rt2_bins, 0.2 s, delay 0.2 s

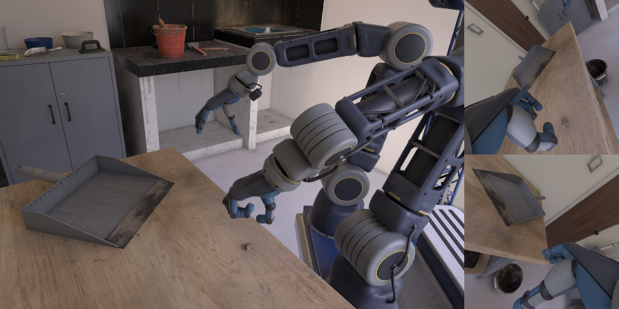R 545 -146 94, 0 0 -100, 100 0 0, 81, tips 13 -10 103, 18 89 104, 3 90 105, -11 90 102. L 457 193 65, 0 0 -100, -97 26 0, 16, tips 13 -20 90, 14 -59 91, 5 -37 63, -9 -34 55. Camera 464 690 451, 4 -89 -45, -100 -6 2

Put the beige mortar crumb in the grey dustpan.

0 128 129 127 128 128 128 0 128 128 128 128 128 128 128 128 128 128 128 128 127 128 127 128 128 128 205 128 128 128 128 128 128 128 128 128 128 128 128
